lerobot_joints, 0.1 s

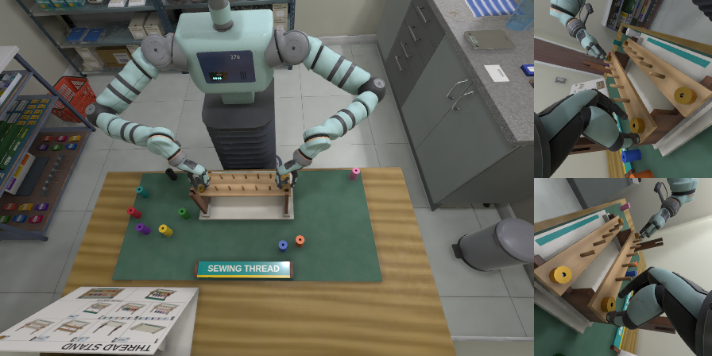R joints 49 57 -52 122 73 -60 0, 444 -107 148, 42 -4 -90, 17 99 3, 17, tips 13 19 105, 13 60 106, 5 37 62. L joints 36 69 -39 119 91 -55 -25, 447 202 146, 41 3 -91, -15 99 -4, 17, tips 13 -19 105, 13 -60 105, 6 -36 62. Torso joints 329. Base. Camera 830 178 913, -48 -5 -88, -1 100 -5
{"right_j1.pos": 48.7, "right_j2.pos": 57.4, "right_j3.pos": -52.1, "right_j4.pos": 121.6, "right_j5.pos": 73.0, "right_j6.pos": -60.3, "right_j7.pos": -0.1, "right_grip.pos": 21, "right_thumb_x.pos": 12.8, "right_thumb_y.pos": 18.6, "right_thumb_z.pos": 104.6, "right_index_x.pos": 12.6, "right_index_y.pos": 59.8, "right_index_z.pos": 105.8, "right_middle_x.pos": 5.5, "right_middle_y.pos": 37.0, "right_middle_z.pos": 62.0, "left_j1.pos": 36.1, "left_j2.pos": 68.9, "left_j3.pos": -39.4, "left_j4.pos": 118.8, "left_j5.pos": 91.0, "left_j6.pos": -54.7, "left_j7.pos": -25.1, "left_grip.pos": 21, "left_thumb_x.pos": 13.0, "left_thumb_y.pos": -18.7, "left_thumb_z.pos": 104.6, "left_index_x.pos": 13.2, "left_index_y.pos": -60.0, "left_index_z.pos": 105.4, "left_middle_x.pos": 5.6, "left_middle_y.pos": -36.2, "left_middle_z.pos": 62.3, "t1.pos": 328.9, "forward.pos": 0.0, "left.pos": 0.0, "turn_left.pos": 0.0}

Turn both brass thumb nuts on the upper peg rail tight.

{"right_j1.pos": 51.1, "right_j2.pos": 58.5, "right_j3.pos": -52.0, "right_j4.pos": 111.3, "right_j5.pos": 104.7, "right_j6.pos": -57.7, "right_j7.pos": -43.6, "right_grip.pos": 22, "right_thumb_x.pos": 13.0, "right_thumb_y.pos": 18.1, "right_thumb_z.pos": 104.6, "right_index_x.pos": 12.4, "right_index_y.pos": 60.0, "right_index_z.pos": 105.7, "right_middle_x.pos": 5.4, "right_middle_y.pos": 36.2, "right_middle_z.pos": 61.3, "left_j1.pos": 32.5, "left_j2.pos": 61.8, "left_j3.pos": -36.0, "left_j4.pos": 127.0, "left_j5.pos": 63.6, "left_j6.pos": -71.5, "left_j7.pos": 20.2, "left_grip.pos": 21, "left_thumb_x.pos": 13.1, "left_thumb_y.pos": -18.1, "left_thumb_z.pos": 104.6, "left_index_x.pos": 13.2, "left_index_y.pos": -60.3, "left_index_z.pos": 105.4, "left_middle_x.pos": 5.6, "left_middle_y.pos": -36.2, "left_middle_z.pos": 62.3, "t1.pos": 328.3, "forward.pos": -0.1, "left.pos": -0.1, "turn_left.pos": 0.0}
